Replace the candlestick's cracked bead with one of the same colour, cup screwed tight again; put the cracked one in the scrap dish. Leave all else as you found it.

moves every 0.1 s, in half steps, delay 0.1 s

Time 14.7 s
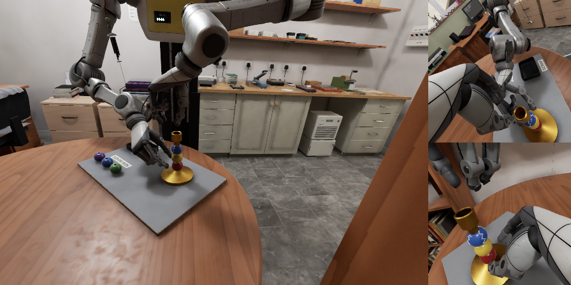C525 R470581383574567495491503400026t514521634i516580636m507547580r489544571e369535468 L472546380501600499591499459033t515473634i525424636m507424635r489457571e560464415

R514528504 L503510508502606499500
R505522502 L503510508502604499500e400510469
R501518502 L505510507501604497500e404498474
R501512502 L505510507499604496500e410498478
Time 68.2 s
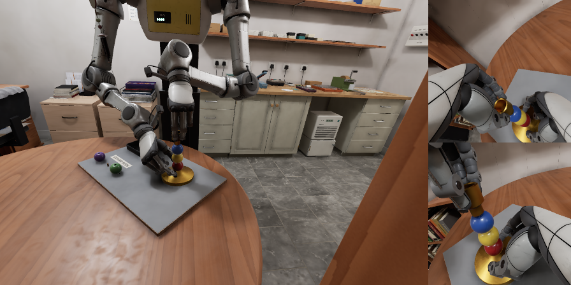C525 R474588383575566496492503400027t514521634i517580636m507547579r489544570e377538470 L477558383501600500480500598021t515469634i525431635m507433635r489453560e537532462

L497500497501608502500t500483495e620430462
L497500499501608504500t500483496
L497500499501606504500t500484496i499506498
L496500499501606504500t500483495
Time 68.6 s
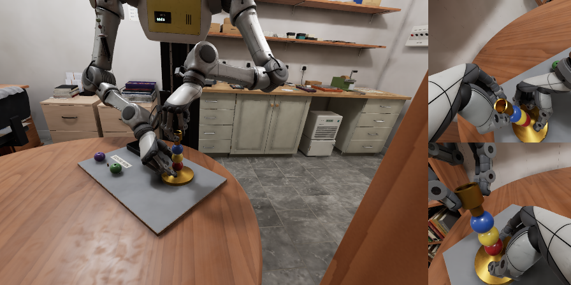C525 R474588383575566496492503400027t514521634i517580636m507547579r489544570e377538470 L477558383502600500556499583021t515470634i525431635m507434635r489453560e561518454

L496500499501606504500t500483495
L496500499503606503500t500483495
L496502499503606501500t500483495e473410410
L494500502503606501500t500484496
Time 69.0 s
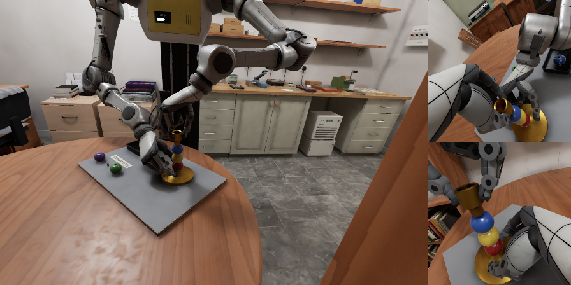C525 R474588383575567496492503400027t514521634i517580636m507547579r489544570e377538471 L476558382501600499598499519021t515470634i525431634m507434635r489453560e570493436

L492498503503606501500t500484496i499507498
L493500505503608501500t500484496
L494500506503608501500t500483495
L494500506502608499500t500483495
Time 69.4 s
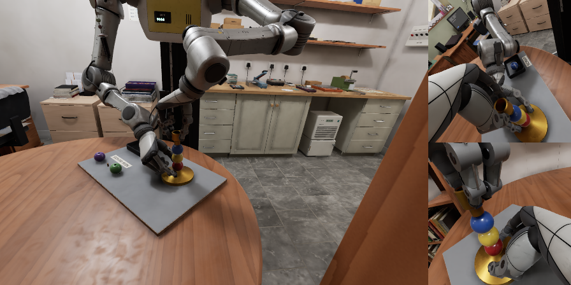C525 R474588383575566496492503400027t514520634i517580636m507547579r489544570e377538471 L476558383500600499583499444021t515469634i526431634m507433635r489453560e557484421

L496500506502608499500t500483495
L496500508501608497500t500483495e402480462
L496500508501606497500t500484496
L498500507501606497500t500484496e423480478
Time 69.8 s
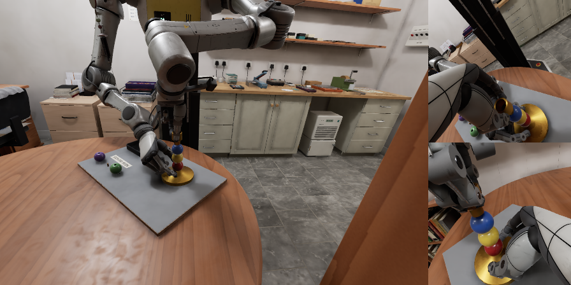C525 R474588383575566496492503400027t514520634i517580636m507547579r489544570e377538471 L475558383499600499519500402021t515469634i526431634m507433635r489453560e538481412

L498500507499604498500t500484495e435464476
L500500506499572498500t500483495
L499500504501532497500t500484496
Lt500484496
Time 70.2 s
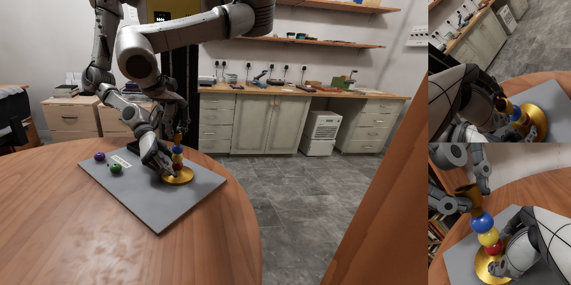C525 R474588383575566496492503400027t514520634i517580636m507547579r489544570e377538471 L475558384500600499452499412021t515469634i526430634m507433635r489453560e526475408

Lt500484496
Lt500486496i499507498m500504499
L501500502500498500500t500494499i499503500m500501500
L504500501t500501500i500499500m500500499
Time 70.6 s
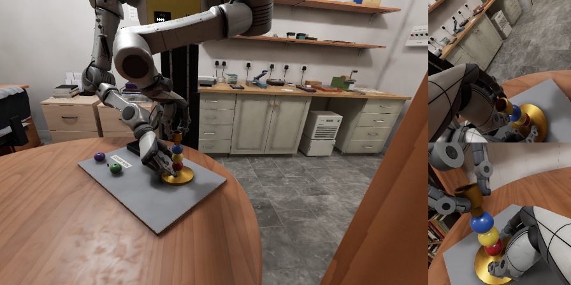C525 R474588383575566496492503400027t514520634i517580636m507547579r489544570e377538471 L475558384500600500449500414021t515469634i526430634m507433635r489453560e525475407

L504500499500496500500m500500499
L502500499500494500500i500499500m500499500
L502500499500484500500t500500499i500499500m500499500e500498500
L502500499500472500500t500502500i500498500m500498500
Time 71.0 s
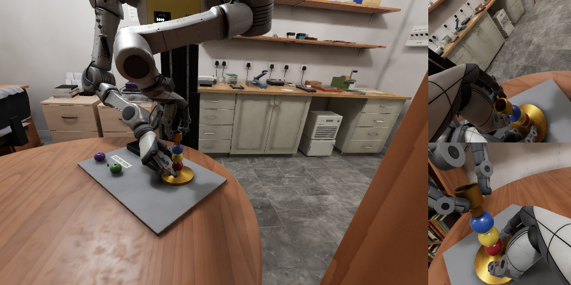C525 R474588383575566496492503400027t514521634i517580636m507547579r489544570e377538471 L476558383500600500452500412025t515471634i526429635m507431635r489453560e525475408

L502500499500444500500t499505500i500495500m500493500r500501502
L503500501501416502500m500492500r500502506
L504498501499400503500m500495500r500502508e569510516
L504498501500394500500t500501500r500502507
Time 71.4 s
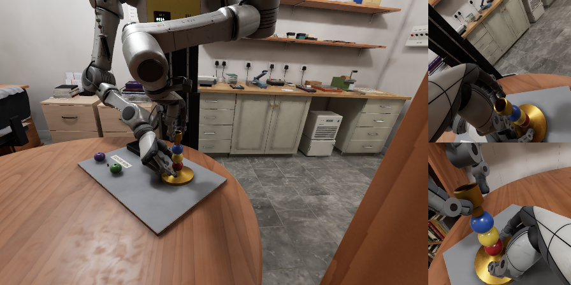C525 R474588383575566496492503400027t514521634i517580636m507547579r489544570e377538471 L476558383500600500490500400034t514475634i526424635m507425635r489455562e531477409

L503498501501394502500r500501505
L503498501499394503500e598512538
L503498501499394503500r500500502
L503498501499394503500
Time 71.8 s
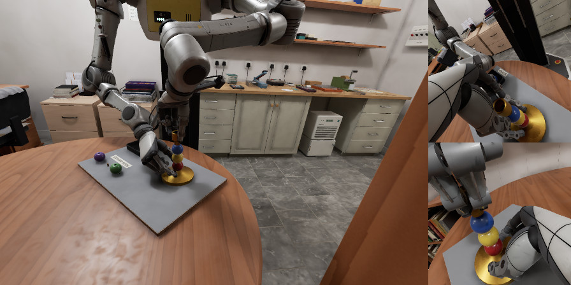C525 R474588383575566496492503400027t514520634i517580636m507547579r489544570e377538471 L476558383501600500563499423036t514476634i526423635m507423635r489457570e550479415

L503498501499394503500e585502551
L501500504499394503500e575516558
L498498505499396503500e560558574
L496498506497398503500
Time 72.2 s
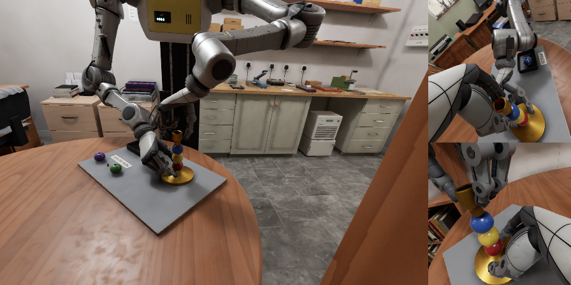C525 R474588383575566496492503400027t514520634i517580636m507547579r489544570e377538471 L477558383502600500600498490037t514476634i526423635m507423635r489457571e568480426

L498498505497398503500e511614593
L497498503497396503500
L497498503496394501500
L496498501496394499500
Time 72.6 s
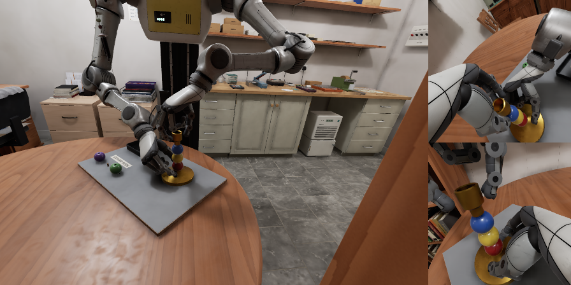C525 R474588383575566496492503400027t514521634i517580636m507547579r489544570e377538471 L476558384500600502579499562037t514476634i526423635m507423635r489457571e571502444

L498498501497392499500
L498498501497392499500
L498498501499394496500e378568519
L496498501499394496500
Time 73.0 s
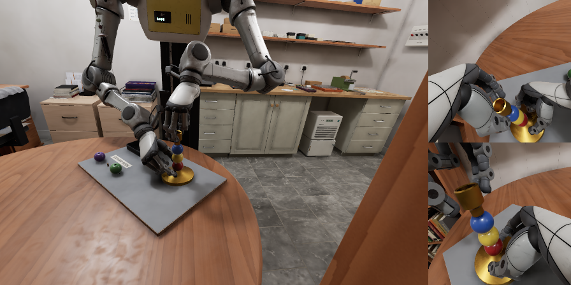C525 R474588383575566496492503400027t514521634i517580636m507547579r489544570e377538471 L476558384498600501511499599037t514476634i526423635m507423635r489457571e552524457

L496498501499394496500e373530493
L496498501499394496500e376514486
L498496501499424496500
hold
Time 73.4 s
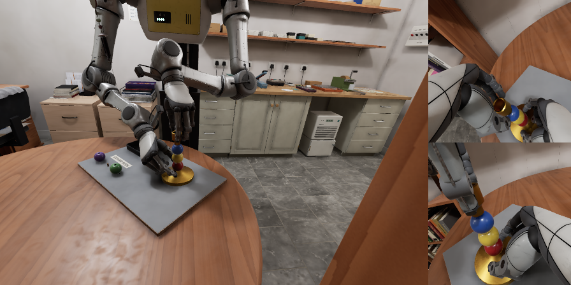C525 R474588383575566496492503400027t514521634i517580636m507547579r489544570e377538471 L476558384499600500438499579037t514476634i526423635m507423635r489457571e527532457

L501498502501494497500
hold
Li500499500
Lt501496500i500502500m499503500
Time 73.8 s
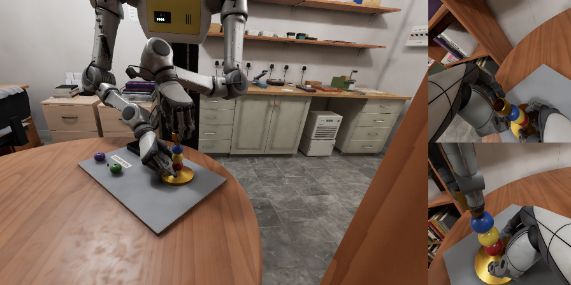C525 R474588383575566496492503400027t514521634i517580636m507547579r489544570e377538471 L476558384500600500428500569037t514476634i526423635m507423635r489457571e521532457

Li500503500m499504500
L502498499500502500500t501496500m500504500
Lt501497500i500503500m500504500
L502500499498502501500t500497500i500503500m500504500
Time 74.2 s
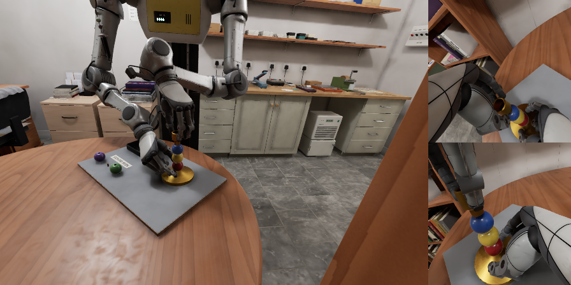C525 R474588383575566496492503400027t514521634i517580636m507547579r489544570e377538471 L476558384500600500428500569030t515472634i526426635m507427635r489457571e521532456

L502500499498504501500t500497500m500504500
L503500501500504500500t500500501i500503500m500499500
L503500501500504500500t500501500i500503501
L502500499500514500500t500499500i500499501m500501500
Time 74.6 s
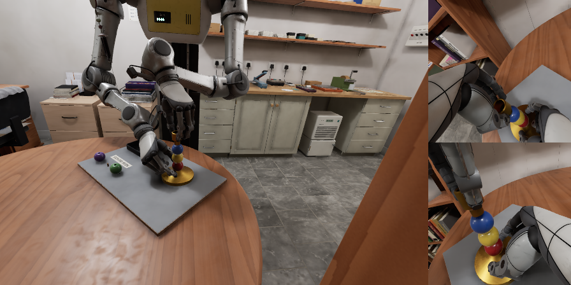C525 R474588383575566496492503400027t514521634i517580636m507547579r489544570e377538471 L476558383500600500430500571025t515470634i526429635m507429635r489457571e522532457

L502500499500526500500t501492498i499501499m500505499r500500499
L502500499500554500500t501487497i499504498m500507498r500500497e569488497
L502500499500584500500t501486496i499505498
L502498499501600502500t501485496m500507498r500500497e624464491
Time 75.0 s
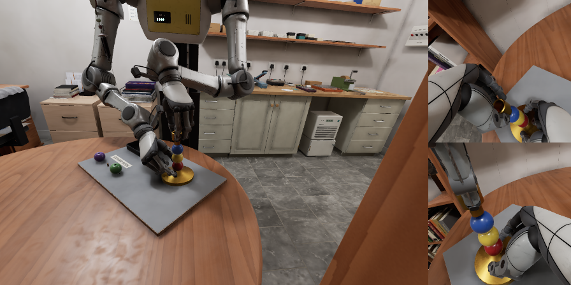C525 R474588383575566496492503400027t514521634i517580636m507547579r489544570e377538471 L476558383500600500447500585023t515469634i525430635m507430635r489457570e530531457

L500498500501604502500t501483495i499505499m500507497r500500497
L500498500501606502500t501483495r500500497e619434478
L500498500501606502500t501483495r500499497
L498498501501606504500t501484495r500499497
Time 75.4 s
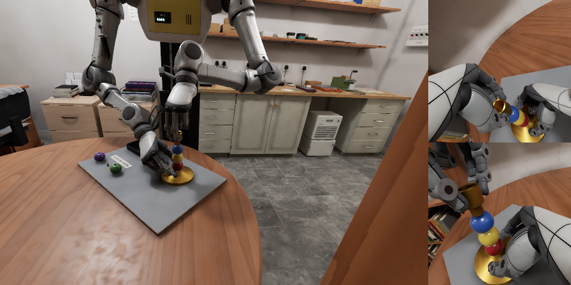C525 R474588383575566496492503400027t514521634i517580636m507547579r489544570e377538471 L476558383502600500520500598022t515469634i525431635m507431635r489457566e555521453

L498498501501606504500t501484496r500499497
L498498501501606504500t501483496i500504499r500499497
L496498501501604504500t501483495
L496498501503602503500t501483495r500499498
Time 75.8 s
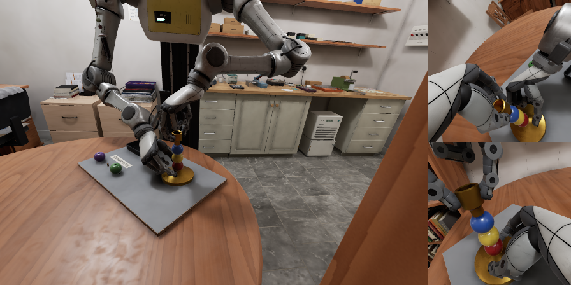C525 R474588383575567496492503400027t514521634i517580636m507547579r489544570e377538471 L476558383501600499584499555022t515469634i525431635m507431634r489455562e571499442

L497498499503598501500t501483495r500499499
L497498499502598499500t501483495
L494498502503602501500t501484495r500499500
L495498504503606501500t500484495
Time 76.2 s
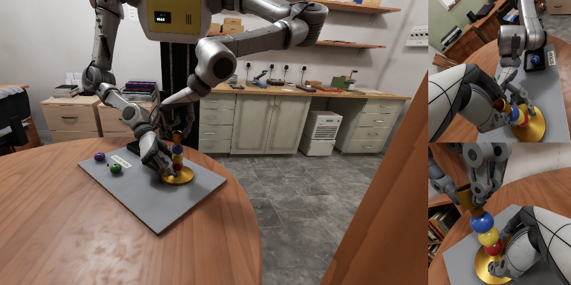C525 R474588383575566496492503400027t514521634i517580636m507547579r489544570e377538471 L476558383501600499599499484022t515468634i526431635m507431634r489454560e567477424

L495496504503606501500t500484495
L495498504502606499500t500483495
L496498506502606499500t500483495
L496498506501606497500t500483495e396488462
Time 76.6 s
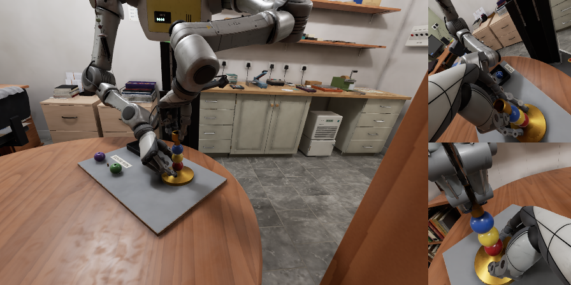C525 R474588383575566496492503400027t514520634i517580636m507547579r489544570e377538471 L476558383499600499559499420022t515469634i526431635m507431634r489453560e550477414

L496498506501606497500t500483495
L498496505501608497500t500483495
L498496505501608497500t500483495e426488483
L498498505501584497500t500483495
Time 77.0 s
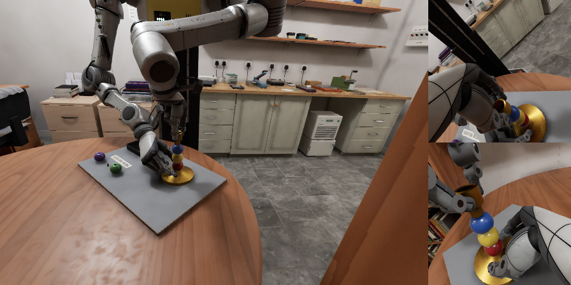C525 R474588383575566496492503400027t514520634i517579636m507547579r489544570e377538471 L476558383499600500485499401022t515469634i526431635m507431634r489453560e532475408

L498498505499542498500t500483495
Lt500483495
Lt500483495
Lt500483495
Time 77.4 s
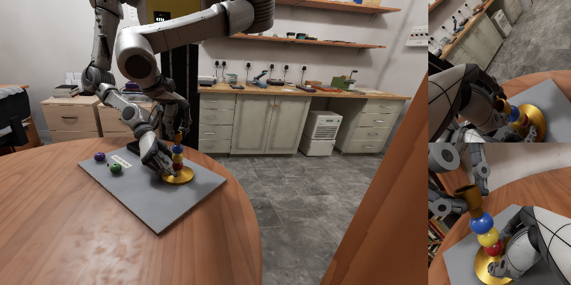C525 R474588383575566496492503400027t513519634i517579635m507547579r489544570e377538471 L476558383499600500450499414022t515469634i526431635m507431634r489453560e526473407

L499496503t500491498i499502499m500503499
L498498501t500501500i500501500m500501500
L498498501500496500500i500499500m500499500
L498498501500494500500t500501500
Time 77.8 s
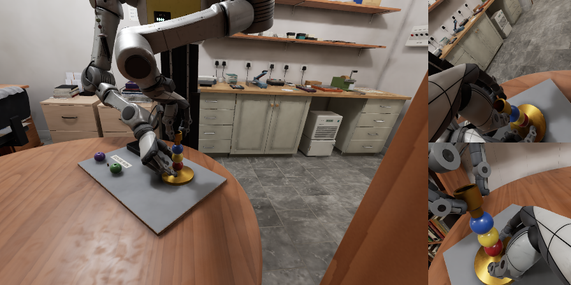C525 R474588383575566496492503400027t513519634i517579636m507547579r489544570e377538471 L476558383500600500450500413024t515470634i526430635m507430635r489453560e525473407

L497498499500488500500i500499500m500499500
L497498499500478500500t500501500i500499500
L500498500500454500500t499504500i500496500m500496500
L503500501500422500500m500496500e539508508
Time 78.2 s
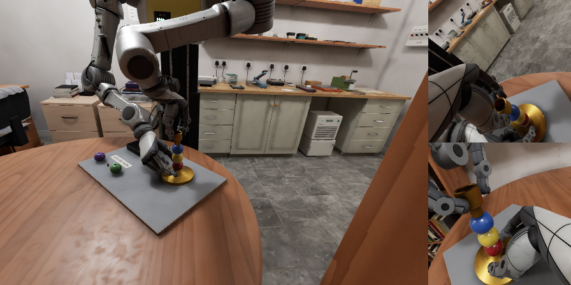C525 R474588383575566496492503400027t513520634i517579636m507547579r489544570e377538470 L476558383500600500462500407027t515471634i526427635m507428635r489453560e526474407

L503500501500402500500
L504498501500394500500r500502505
L504500501501394502500t500501500m500499500r500503507e588510529
L504500501501394502500r500503507
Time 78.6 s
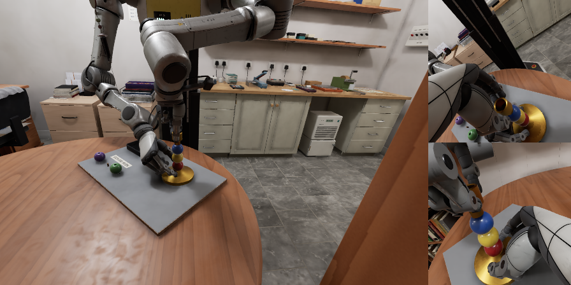C525 R474588383575566496492503400027t513519634i517579636m507547579r489544570e377538470 L476558383501600500533499406034t515474634i526424635m507424635r489455563e538476410

L503498501499394503500i499499500r500501506
L503500503499394503500e599504548
L503500503499396503500
L503500501499398503500
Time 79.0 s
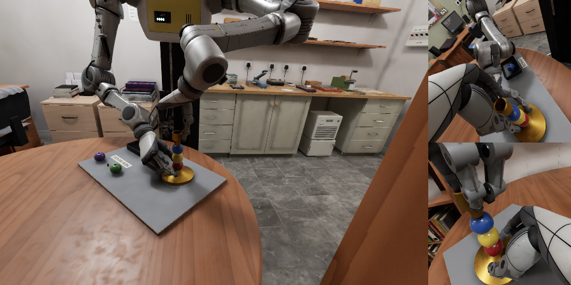C525 R474588383575566496492503400027t513520634i517579636m507547579r489544570e377538471 L476558383502600500590499457035t514475634i525423635m507424635r489456570e558477418

L499500504499400503500r500500501e566546568
L498498507499400503500e548606596
L498498505497398503500
L499500503496396501500
